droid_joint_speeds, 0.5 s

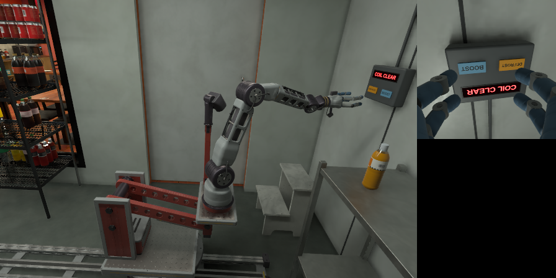R joints -23 13 94 32 -28 -121, 1018 228 1146, 98 14 12, -14 99 0, 72, tips 18 -44 146, 18 44 146, -18 45 146, -18 -44 146. Torso joints 102. Base. Camera 259 -1010 1398, -1 92 -39, 100 3 3

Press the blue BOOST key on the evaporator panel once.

[-0.07, 0.12, -0.17, 0.15, -0.03, -0.14, 0.43, 0.000, 0.000, 0.000, 0.000, 0.000, 0.000, 0.000, 0.000, 0.000, 0.000, 0.000, 0.000, 0.000, 0.000, 0.000, 0.000]
